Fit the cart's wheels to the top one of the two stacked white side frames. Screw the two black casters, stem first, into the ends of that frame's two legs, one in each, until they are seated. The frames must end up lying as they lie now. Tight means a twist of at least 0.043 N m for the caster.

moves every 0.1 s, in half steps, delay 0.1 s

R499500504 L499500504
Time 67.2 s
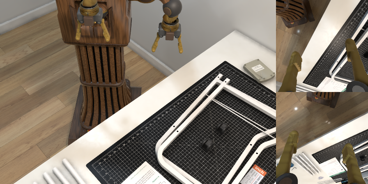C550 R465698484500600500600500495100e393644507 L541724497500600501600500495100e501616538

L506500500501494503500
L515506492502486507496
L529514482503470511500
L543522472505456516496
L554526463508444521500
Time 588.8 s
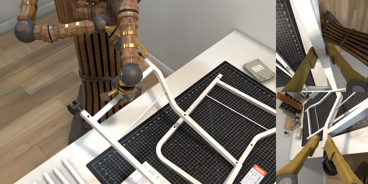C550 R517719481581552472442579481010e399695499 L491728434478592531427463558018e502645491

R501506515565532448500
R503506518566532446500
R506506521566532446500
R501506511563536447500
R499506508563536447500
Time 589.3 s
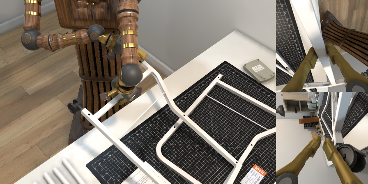C550 R517720482590531471480591535006e396719514 L491728434477592531427463558018e502645491

R499506510563536447500
R501508511565536448500
R503508511565534448500
R501506509560534450516
R500506506540524467500
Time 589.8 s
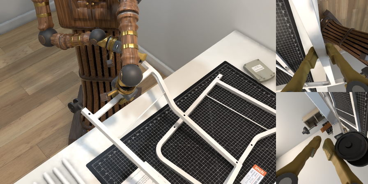C550 R517721483590513458526562574006e405738541 L491728435478592532427462557018e502645491

R498504506520514483500
R499502504
hold
hold
hold
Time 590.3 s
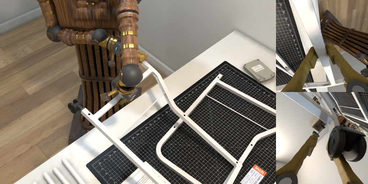C550 R517722483587509452539548579023e411742554 L491728434478592532427462557018e502645491

hold
R501494504
R503490503500498500503e493490462
R506482502e494488454
R506480502e491486449
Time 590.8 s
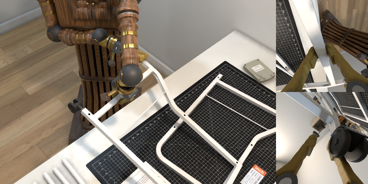C550 R517721483587509452539547579026e411742553 L491728435478592533427462557018e502645491

R503484503e488484448
R503492505e479484447
R503496505e477484446
R503492505e487486456
R503484503498500499503
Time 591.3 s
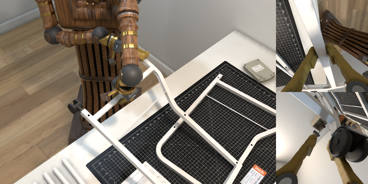C550 R518718483587509452539547579026e409740547 L491728435478592533427462557018e502645491

R506478502
R508474502e502484461
R506474502e498482455
R503476505499500502505e493482456
R491476514e493490477
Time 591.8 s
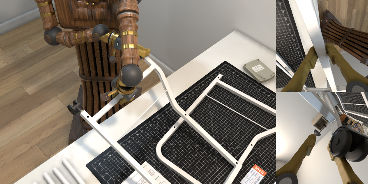C550 R519714482587509452539548579032e410739544 L491728435478592533427462557018e502645491

R480474523500500500504e491498495
R469474532e484504505
R464474534e477504501
R466478533e475502494
R474482527e476498490 L501496515
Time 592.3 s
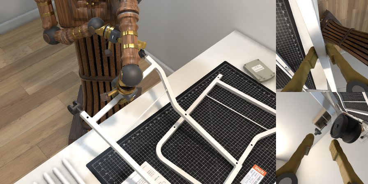C550 R513708487587509452539548579038e408740547 L491728435477592533428462557018e502645491

R486488518e484496484
R494494511500500500503e490494480
Re492494479 L502500520500498500500
L502498520
hold
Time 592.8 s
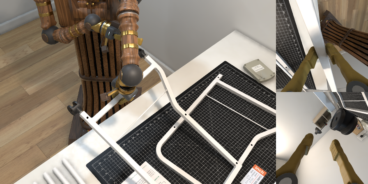C550 R510706489587509451539547579041e406741548 L491728434477592532427462557018e502645491

L501496515
hold
hold
hold
R498502499494498504500
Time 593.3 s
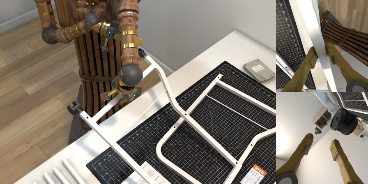C550 R510706489587509451539547579041e406741548 L491728434477592532427462557018e502645491

R496504492490498511500
R488508479480496523500
R483512469471496533500
R477516461465496537500
R476518458464496541500
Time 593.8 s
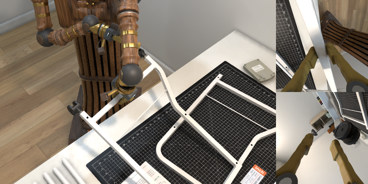C550 R508708484586515452530563572041e402738541 L491728434477592532427462557018e502645491

R474518456463494543500
R476520452463494543500
R475524446464494541500
R475528439466496540500
R477530436467496538500
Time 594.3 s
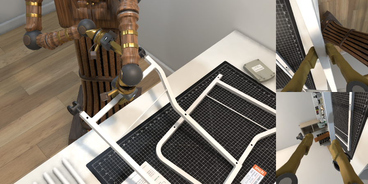C550 R502713472581527449503586551041e393729525 L491728434477592531427462557018e502645491

R477534434467496538500
R478536432467496538500
R477534434469496536500
R483526448476496528500
R488518467483498520500
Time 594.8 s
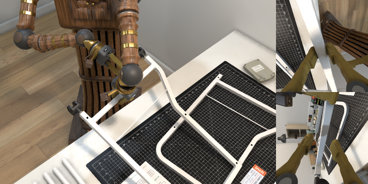C550 R497721456574536443477593529041e388718514 L491728434477592531427462557018e502645491

R494510486
L504500520
hold
hold
hold
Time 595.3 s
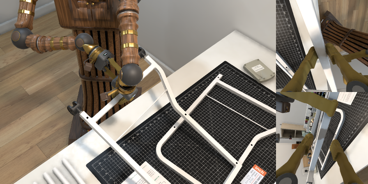C550 R496723452572537441471593523041e387716512 L491728434477592531427462558018e502645491

hold
hold
R502498507
hold
hold
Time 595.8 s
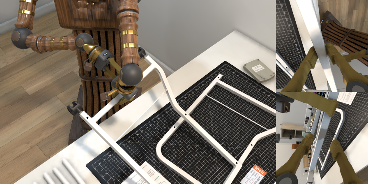C550 R496723452572537441471593524041e387716512 L491728434477592531427462558018e502645491

R503500505
hold
hold
R506502502e508480494 L502500520504498501500
R512504495e515478492
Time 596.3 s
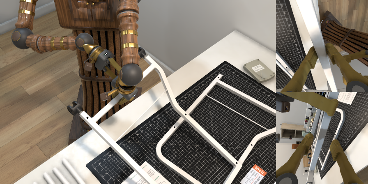C550 R496723452572537441471593524041e387716512 L491728434477592531427462558018e502645491

R521508488e525480489
R528514484500498500497 L503502522
R534516479
R535516478
R529512482498500499500
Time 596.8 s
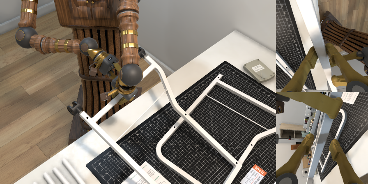C550 R502725448572537442471593524038e392714511 L491728434477592531427462558018e502644491

R521508488
R514504496
R508504501
hold
R501500504
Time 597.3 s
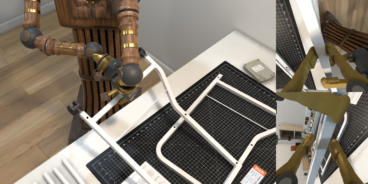C550 R506727445572537441471593523038e397713511 L491728434477592531427462558018e502644491

hold
R503498505500500500462
hold
hold
R500500506
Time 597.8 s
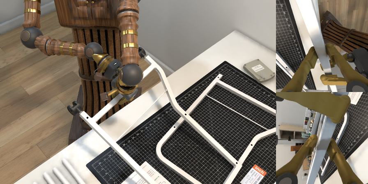C550 R506727444572536441472593523015e398713511 L491728434477592531427462558018e502644491

hold
hold
hold
hold
L503502522504498499512
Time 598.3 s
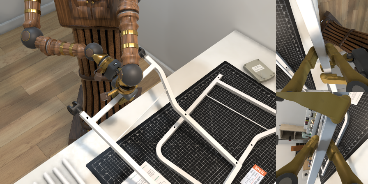C550 R506727444572536441472593522014e398714511 L491728434477592531427462558018e502644491

L504502520
hold
hold
L501506521502500501500
L501506523
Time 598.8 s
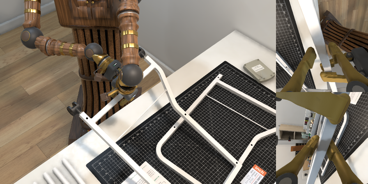C550 R506728444572536441472593523013e398714511 L491728434477592532427462557030e502644490

L501510523503500499500
L500512525
L500516525503502497500
L501512523
L501508521
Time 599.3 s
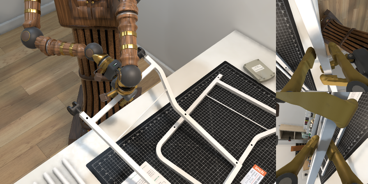C550 R506728444572536441472593523013e398714511 L491730435479592532428463558030e501645491

L502504520
hold
hold
L502502520502500501470
hold
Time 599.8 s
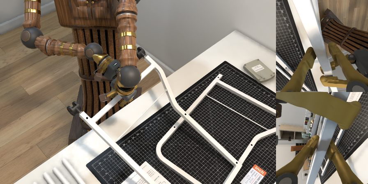C550 R506728444572536441472593523013e398714511 L491730435479592532428463558030e501645491

hold
hold
hold
hold
hold
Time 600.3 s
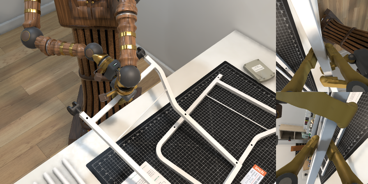C550 R506728444572536441472593523013e398714511 L491730436479592532428463559015e501645491

L503502518504498499500
hold
L505502518
hold
hold
R499496504500500500500
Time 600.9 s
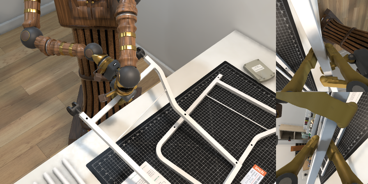C550 R506728444572536441472593523013e398713511 L490730435479592533428463559015e501646490

hold
hold
hold
R499496504500500500500
hold
hold
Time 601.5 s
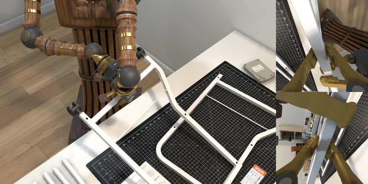C550 R506727444572536441473593524013e398713511 L490730435479592533428463559015e501646490

hold
R499498504497500501525
hold
hold
hold
R498500508
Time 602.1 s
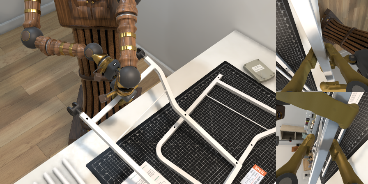C550 R506727444572536441473593523038e398714511 L491731435479592533428463559015e501646490

R495498515501498503500
R488494525
R474486536
R463480543499498504504
R461474548496494507500
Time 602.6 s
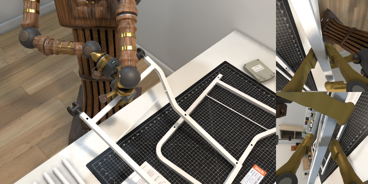C550 R503726446572537441472593523038e395714511 L491731435479592533428463559015e501646490

R469472551492488512500
R482470555487478521500
R494468559483472528500
R501466561477466532500
R504466564476462536500
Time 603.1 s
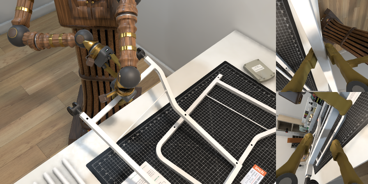C550 R497720457574540446460591512042e385708509 L491731435479592533428463559015e501646490

R504466564475460538500
R502466564475462538503
R502466566475462538500
R504466566475460538500
R507468563477462539500
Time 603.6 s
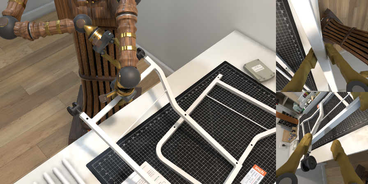C550 R497712470575552458437576481045e382690499 L491731435479592533428463559015e501646490

R513474559478464537500
R523488554479468531500
R535504549483472528500
R549518543483474526500
R555526537486478523500
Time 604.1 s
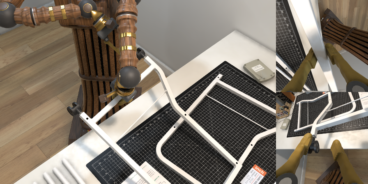C550 R501708481570564467429552452045e389672494 L491731435479592533428463559015e501646490

R552528527488482517500
R543528516492488512497
R535528507
R530526499
R527526496
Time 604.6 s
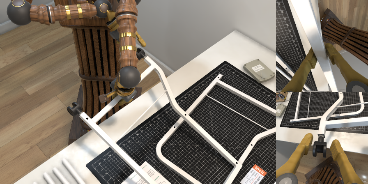C550 R512714486565570470430539440042e403668493 L491731435479592533428463559015e501646490

R523524495
R518520497
R513514500500500500497
hold
hold
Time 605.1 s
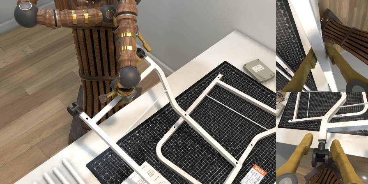C550 R517719484565570470431539439041e408672494 L491731435479592533428463559015e501646490

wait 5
R498500506
hold
hold
R499500504501502496485
R500504500512516476500
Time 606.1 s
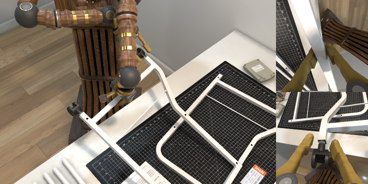C550 R517719484565570470431539440039e408672494 L491731435479592533428463559015e501646490

R499508496526532454500
R499508497544538443500
R497508501551536447500 L501500521
R497504501539524464500
hold
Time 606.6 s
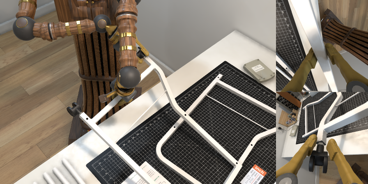C550 R517721482579554470438573470024e400691498 L491731435479592532428463559015e501646490

R500500506
hold
hold
hold
hold
